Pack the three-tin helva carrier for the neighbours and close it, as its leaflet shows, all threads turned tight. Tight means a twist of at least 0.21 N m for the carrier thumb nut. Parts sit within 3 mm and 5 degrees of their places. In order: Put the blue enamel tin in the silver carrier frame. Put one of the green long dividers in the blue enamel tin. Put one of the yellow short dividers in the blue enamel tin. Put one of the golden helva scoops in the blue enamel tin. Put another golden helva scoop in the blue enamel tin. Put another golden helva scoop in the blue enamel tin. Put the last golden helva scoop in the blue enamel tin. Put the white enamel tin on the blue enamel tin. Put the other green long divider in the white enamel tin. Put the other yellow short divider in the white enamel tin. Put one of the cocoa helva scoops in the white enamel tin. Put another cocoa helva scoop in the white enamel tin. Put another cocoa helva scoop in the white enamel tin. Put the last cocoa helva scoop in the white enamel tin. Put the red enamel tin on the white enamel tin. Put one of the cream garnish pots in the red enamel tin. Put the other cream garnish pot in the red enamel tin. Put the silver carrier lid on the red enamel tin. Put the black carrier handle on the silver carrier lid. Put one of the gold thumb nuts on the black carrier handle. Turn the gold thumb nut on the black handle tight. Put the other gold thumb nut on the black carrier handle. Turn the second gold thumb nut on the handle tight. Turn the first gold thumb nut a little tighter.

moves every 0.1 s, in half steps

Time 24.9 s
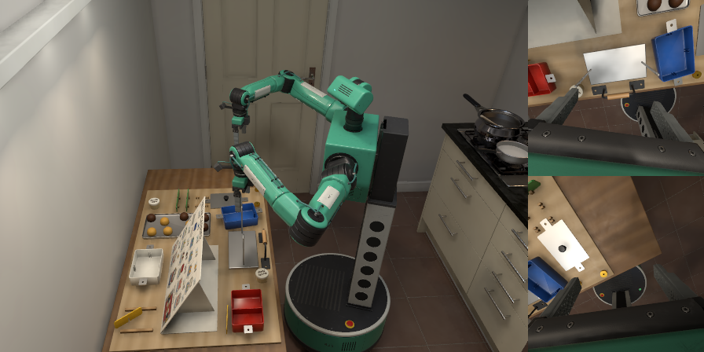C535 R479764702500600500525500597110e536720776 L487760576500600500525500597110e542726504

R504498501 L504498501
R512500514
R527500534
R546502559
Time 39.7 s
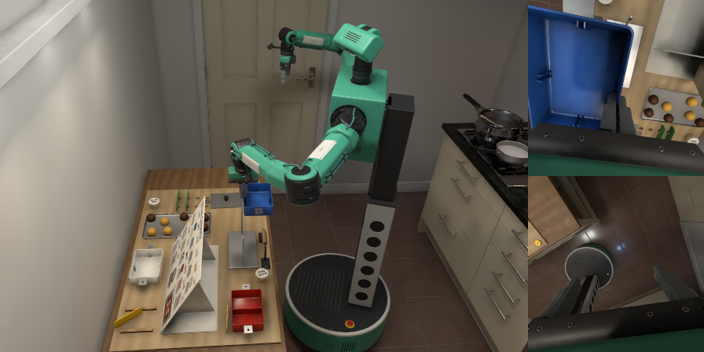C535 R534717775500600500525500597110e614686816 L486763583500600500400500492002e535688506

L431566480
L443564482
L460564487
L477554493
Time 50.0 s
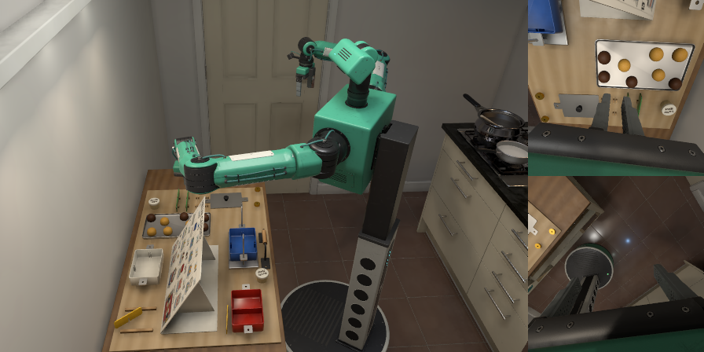C535 R555717738500600500549500587110e643685756 L431773612501599511400501504017e459691520

L464560619512486502500
L467560617512488502500e480540613
Re496494501 L465562615510488501500
L467562609510490503500
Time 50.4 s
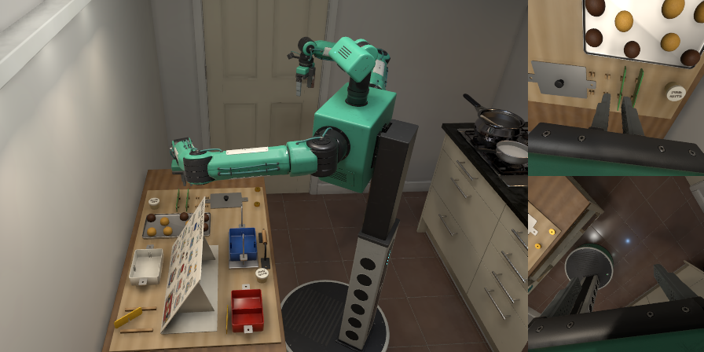C535 R555717738500600500549500587110e643684756 L423787637500599517400501495017e455699544

L472562594508492502500
L476552576506494502500e509544591
L484548550e512536569
L490538526e511530545
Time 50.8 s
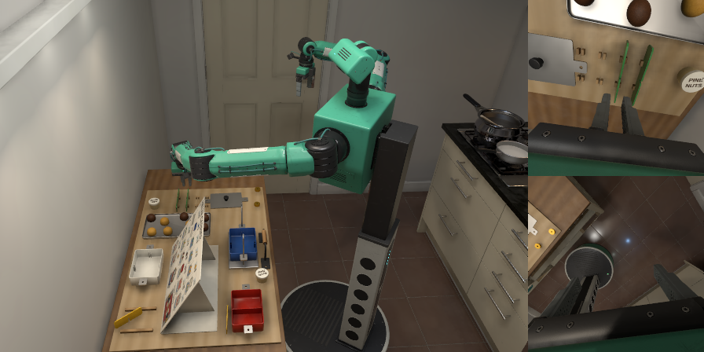C535 R555717738500600500549500587110e643685756 L418799652499598520400501492017e456710562

L495520509e507518523
hold
hold
L501498498502500501500
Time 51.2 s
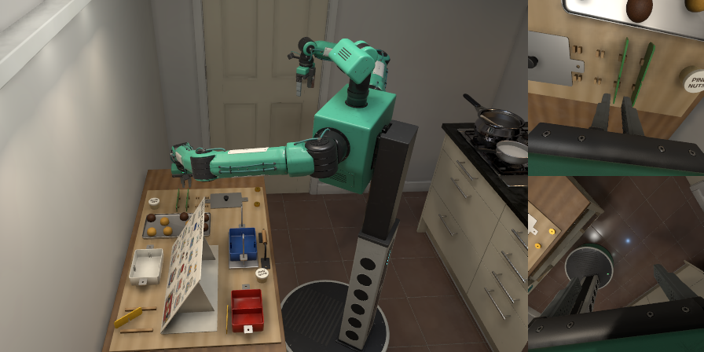C535 R555717738500600500549500587110e643685756 L418801653499598520400500492017e457711565

L501498498
hold
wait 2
L499496496
L497496495
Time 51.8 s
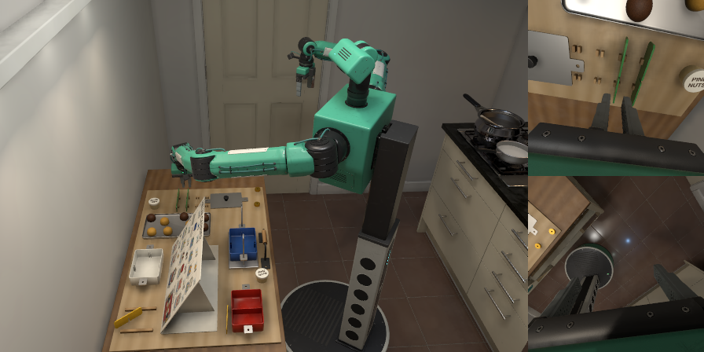C535 R555717738500600500549500587110e643685756 L418801653498598521400500492017e457712564

hold
hold
hold
L501524496
L501550496
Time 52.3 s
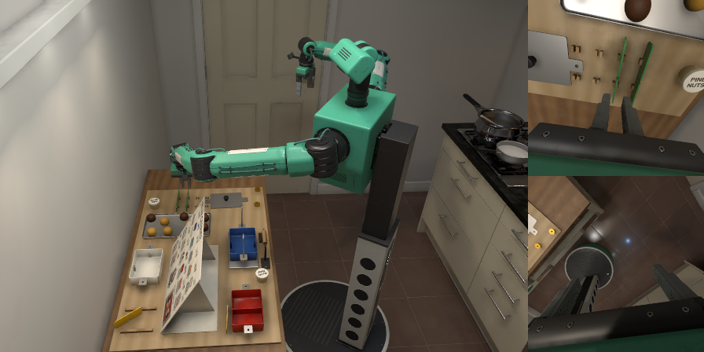C535 R555717738500600500549500587110e643685756 L417802653498598521400500492017e457713565

L501570496
L499576496
L502566494e516540528
L503546497
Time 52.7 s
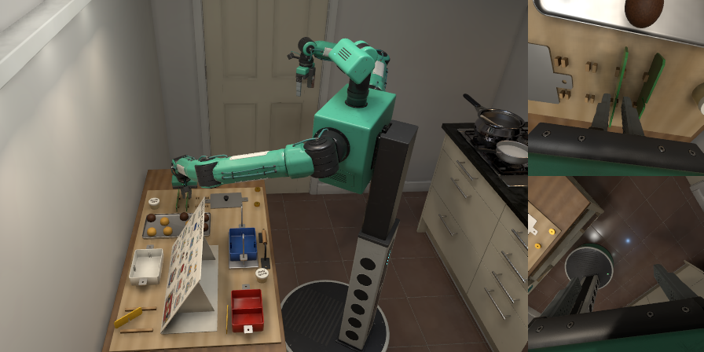C535 R555717738500600500549500587110e643685756 L417818652499598520400501492017e460722569

L501522498
hold
hold
hold
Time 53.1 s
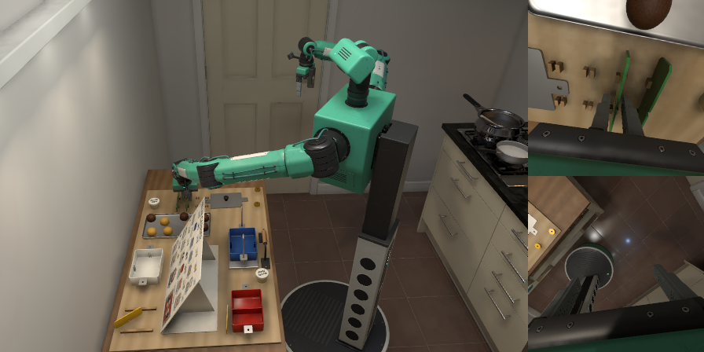C535 R555717738500600500549500587110e643685756 L417821652498598521400500492017e461724570

L501498496500500500482
hold
hold
hold
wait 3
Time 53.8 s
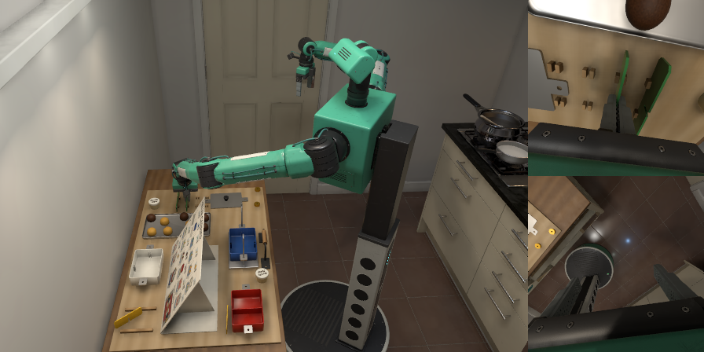C535 R555717738500600500549500587110e643685756 L417821652498598520400500492002e461724570

hold
L503498499
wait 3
L503472499
L506444496
L519416481500510500500
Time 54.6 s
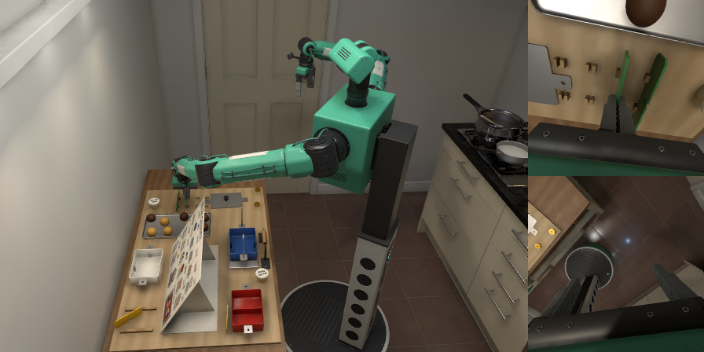C535 R554717738500600500549500587110e643685756 L418816653499598521400500492002e459721568

L531404462500522500500e476438436
L550404443500548500500e479436420
L565414428500572500500e488450412
L571430422498586499500e495462417
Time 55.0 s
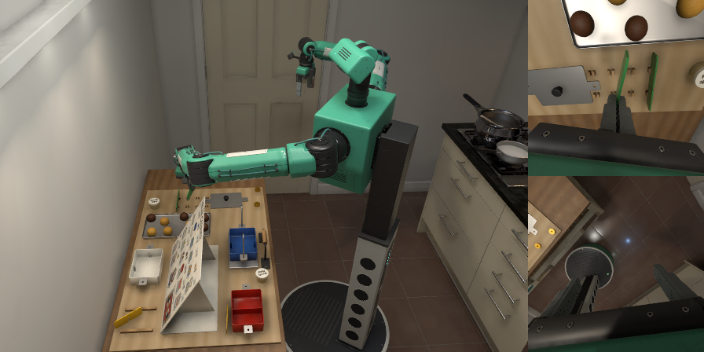C535 R555717738500600500549500587110e643685756 L428796642504598520403499524002e455708551

L571442424499590497500e500470429
L570458426499592497500e503478438
L565464428501592498500e505480445
L564476426498592499500
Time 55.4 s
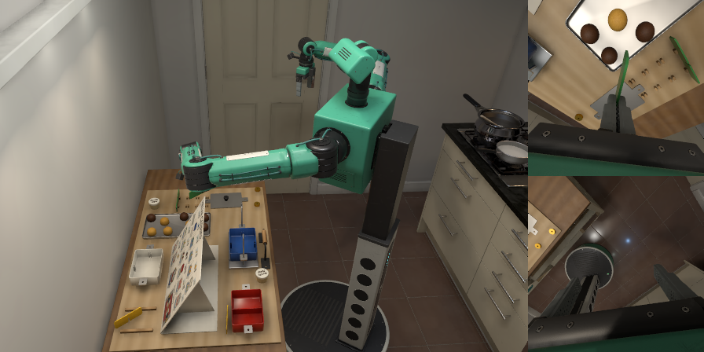C535 R555717738500600500549500587110e643685756 L442787627516598513438499579002e456701536

L564482426498590499500
L563490428499590497500
L561494427499592497500e507488464
L561498427498592499500e507490471
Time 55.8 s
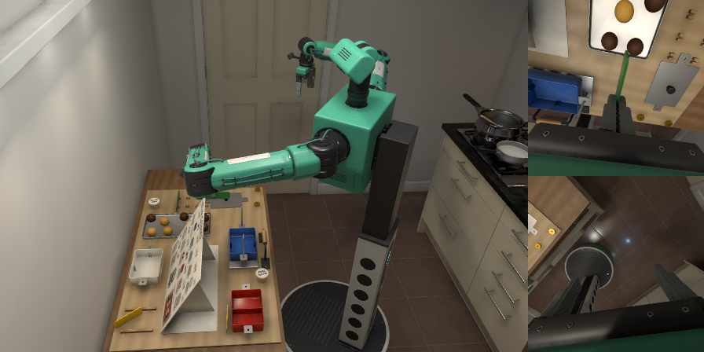C535 R555717738500600500549500587110e643685756 L455784612521598500499500600002e457699526

L561498427500590500500e509488465
L562500425500590500500
L562500423498590499500
L565500420498590499500
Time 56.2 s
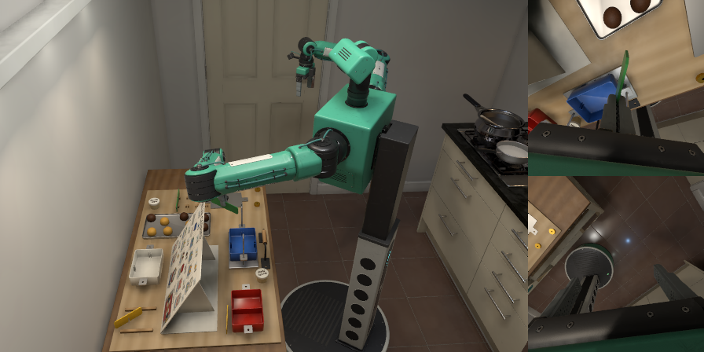C535 R555717738500600500549500587110e643685756 L468784597516598487562500579002e460697518

L569500417498590499500e515488459
L572504412498586499500
L574512412500580500500
L557540434501560498500
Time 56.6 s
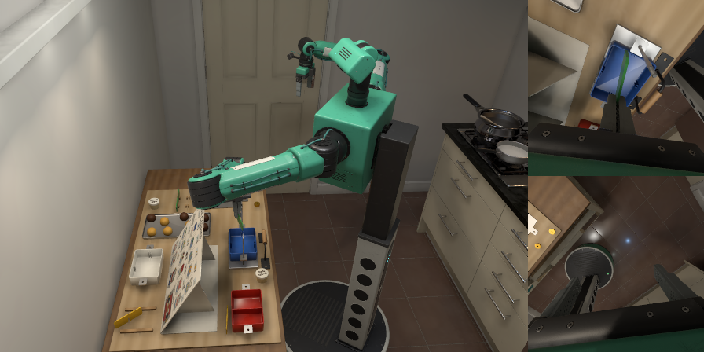C535 R555717738500600500549500587110e643685756 L483785580505598480596501527002e465697506

L531562464499538497500
L511564487498518499500
L503550497
L502526501
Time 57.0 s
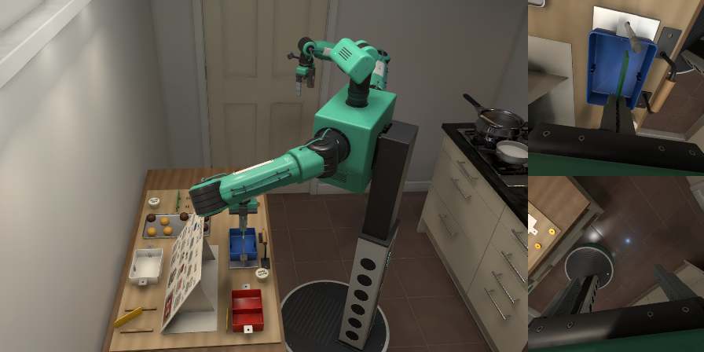C535 R554717738500600500549500587110e643685756 L487798575502598479600500509002e465702507

hold
hold
L501498496
L499502497
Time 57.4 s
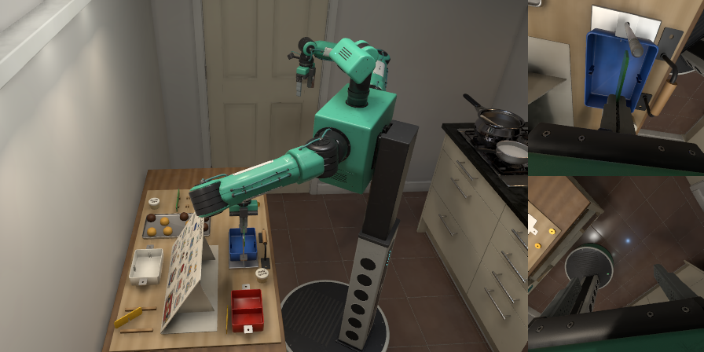C535 R555717738500600500549500587110e643685756 L488799575502598479600500509002e465703507

L496518501500502500500e494502513
L495532503
L497534501
L501530498503500499500
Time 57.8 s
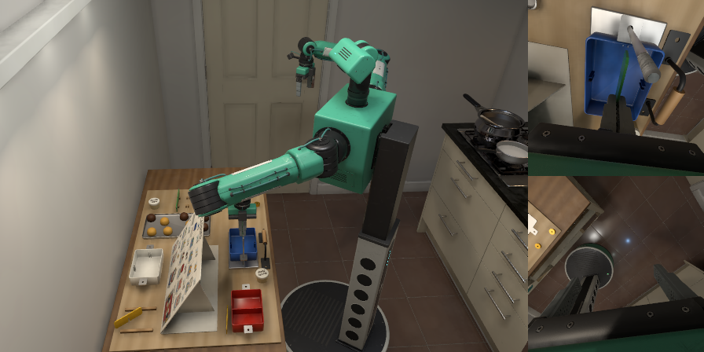C535 R554717738500600500549500587110e643685756 L486804575502598478600500509002e464705510

L501526498
L501524498
L503522499
L503522499
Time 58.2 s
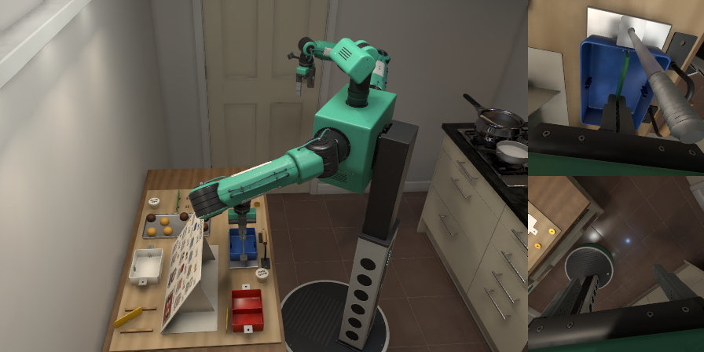C535 R555717738500600500549500587110e643685756 L486810575502598480600499508002e464708511

L501522498
L501522498
L503522499
L503520499
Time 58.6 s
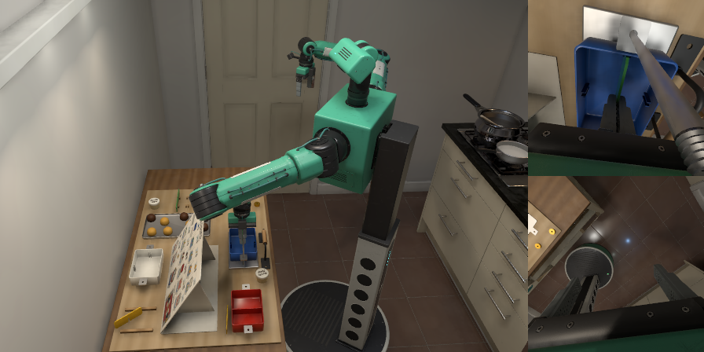C535 R555717738500600500549500587110e643685756 L486815575502598479600499508002e464711512

L503512499
hold
hold
L501498498500500500512
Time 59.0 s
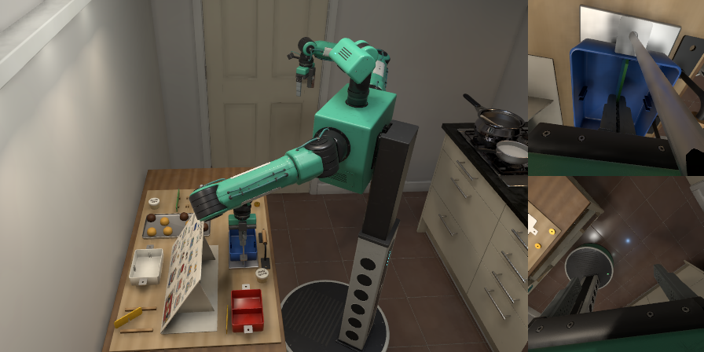C535 R555717738500600500549500587110e643685756 L487816575502598479600499508002e464712513

hold
hold
hold
hold
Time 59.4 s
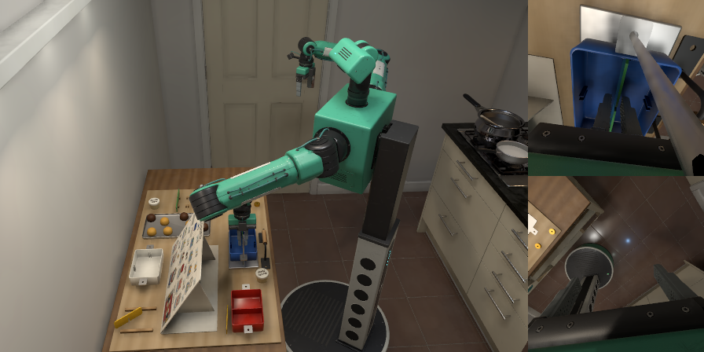C535 R555717738500600500549500587110e643685756 L486816575502598479600499508014e464711513

hold
L501474498e496480499
L499446497e500468487
L494418492e507456471
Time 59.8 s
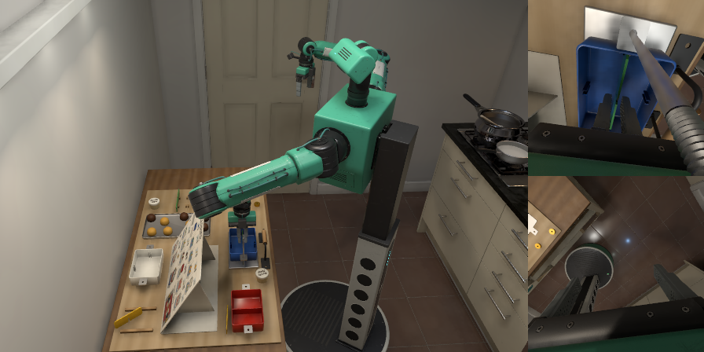C535 R555717738500600500549500587110e643685756 L486811575502598479600500508014e464708511

L488400484
L474386471500504500500
L461384458500510500500
L451386451500514500500
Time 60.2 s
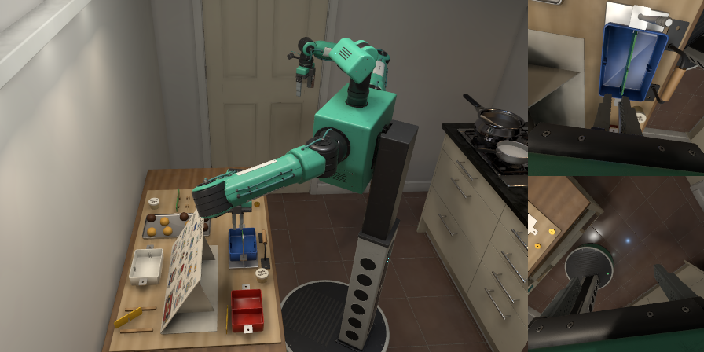C535 R555717738500600500549500587110e643685756 L481788570501598480600500505014e470696497

L449388448498516499500
L448386447498518499500
L445386449499520502500
L442390444499520502500
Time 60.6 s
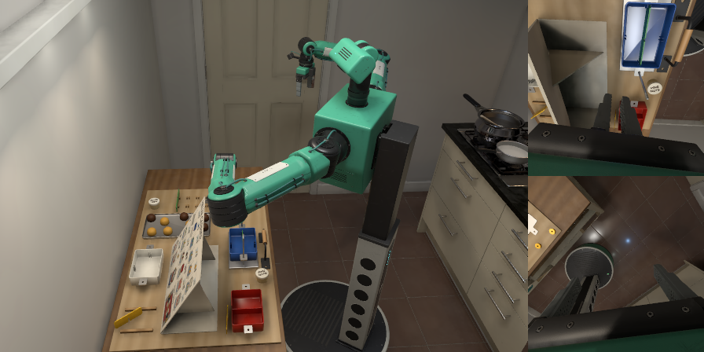C535 R555717738500600500549500587110e643685756 L470764559499598480600500492014e483690481

L439396441498522499500
L430408431498524499500
L419426424499524502500
L411448417499524502500
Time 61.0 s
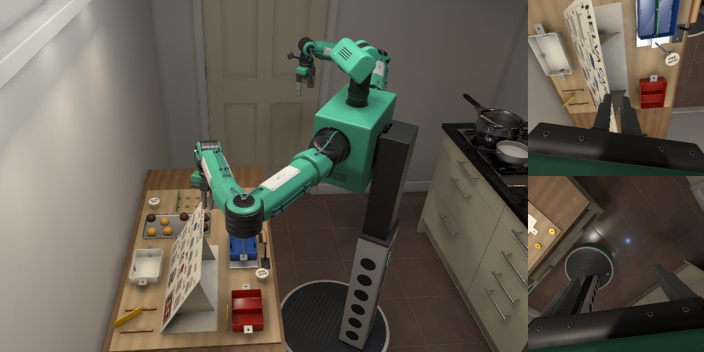C535 R555717738500600500549500587110e643685756 L455745546495598481597500476014e494690471

L407466411497524501500
L403484408497526501500
L403500408499526502500
L405520411499526502500
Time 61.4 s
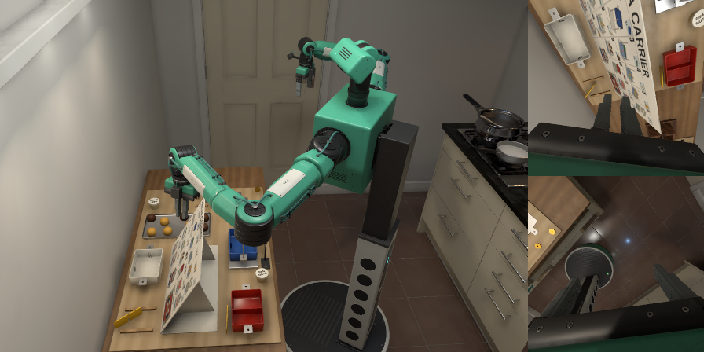C535 R554717738500600500549500587110e643685756 L435741527492598482591500458014e500692467

L409538412499524502500
L413558418499524502500
L421576426499524502500
L432594438499524502500
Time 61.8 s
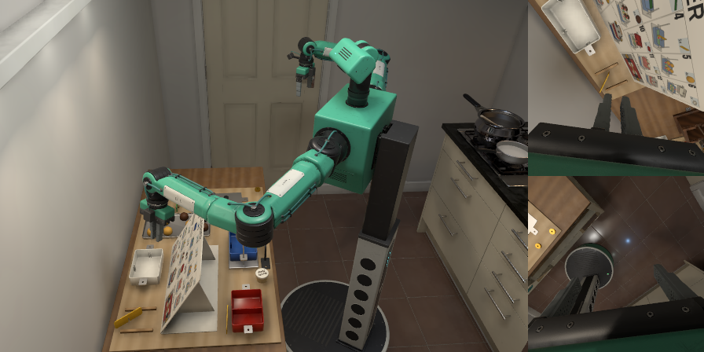C535 R554717738500600500549500587110e643685756 L417753510489598484582500443014e500693467

L440604445499522502500
Re498500499 L445610449499520502500e464496526
L447610449499518502500e455496534
L446608451499516504500e447502540
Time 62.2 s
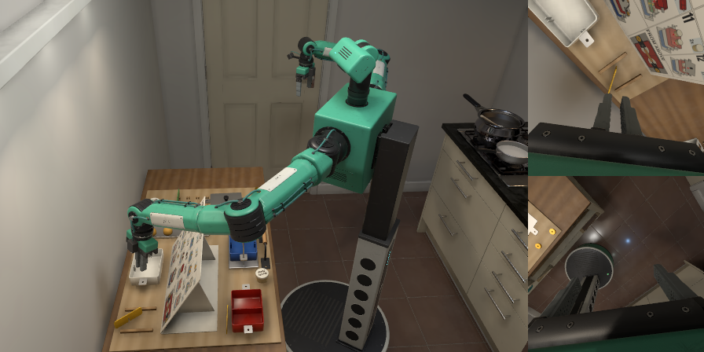C535 R554716738500600500549500587110e643685757 L405776499487598486573500431014e493692472

L451608455499514502500e445512546
L460598462499510502500e446518550
L469584471499506502500e454528546
L481566481e468532536
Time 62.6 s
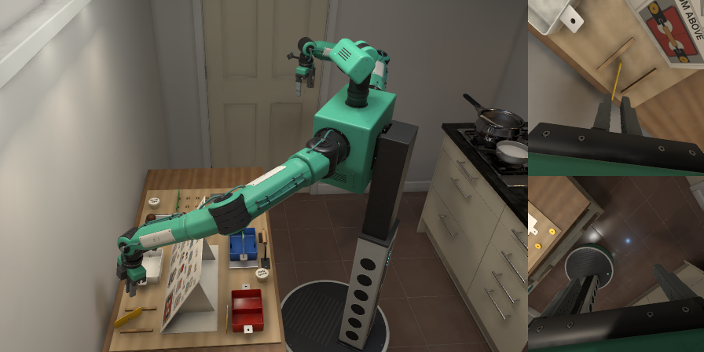C535 R554717737500600500549500587110e643685757 L396796490486598487567500426014e482696482

L491548489
L497524495
hold
L502498501
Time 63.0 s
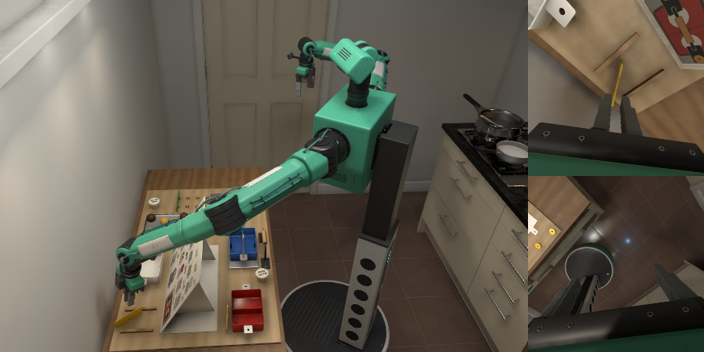C535 R554717737500600500549500587110e643685757 L394803489485598487567500426014e480700485

hold
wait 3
L503496503
hold
hold
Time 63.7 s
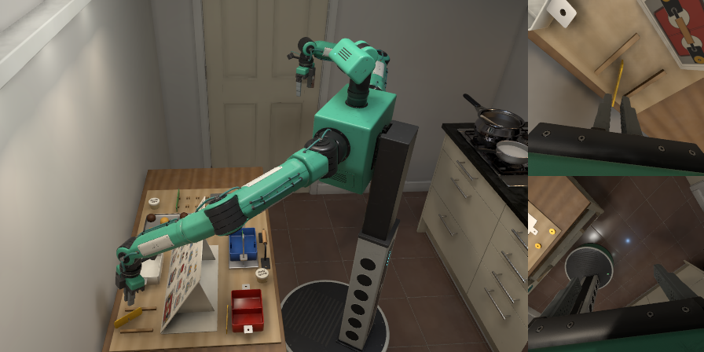C535 R554717738500600500549500587110e643685757 L394803489485598487567500426014e480699485

hold
L503520499500502500504
L503542497
L503560497497502501500
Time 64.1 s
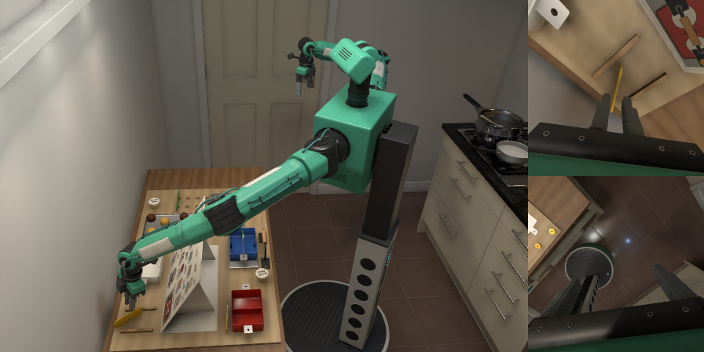C535 R555717738500600500549500587110e643685757 L394809489485598487567500425018e478702487

L503564499
L504554499
L504538499
L504518501
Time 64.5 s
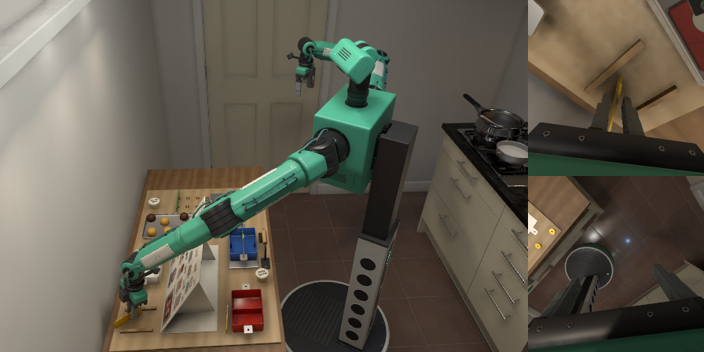C535 R554717738500600500549500587110e643685757 L394820488484598486566500425018e476708491

L504504501
hold
hold
L502498501500500500482
hold
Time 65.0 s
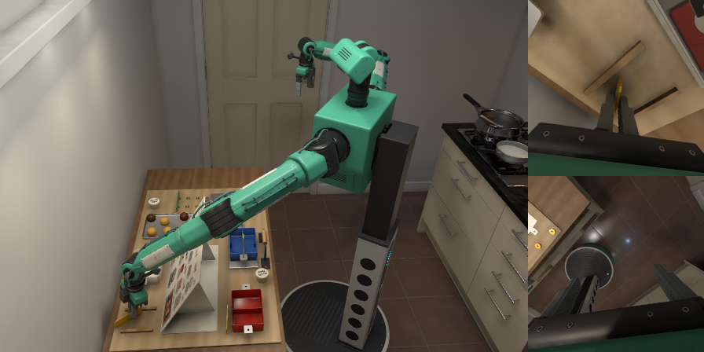C535 R554717738500600500549500587110e643685757 L394820488484598486566500425002e475709492

hold
L503496499
hold
hold
L502498501
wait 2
L502478501e499488497
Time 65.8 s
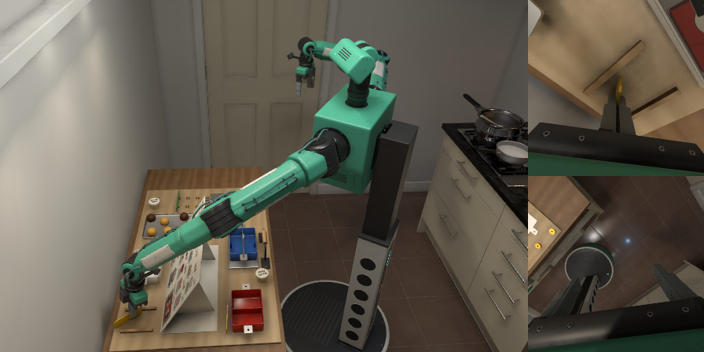C535 R554717738500600500549500587110e643685757 L394820488484598486566500425002e475709492

L502458501e504474489
L503442499e508468482
L503440499
L503446499
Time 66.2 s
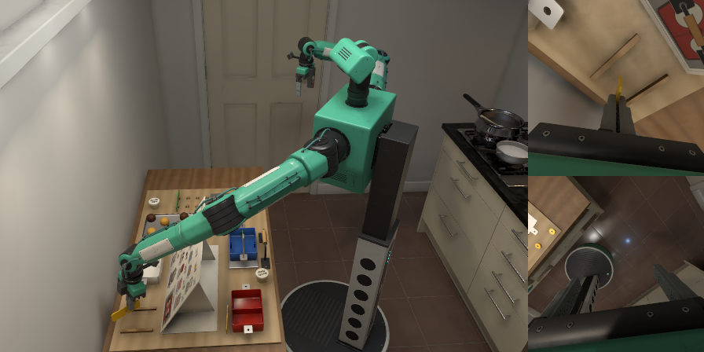C535 R555717737500600500549500587110e643685757 L394809488484598486566500425002e478702488

L504460501
L502478501
hold
hold
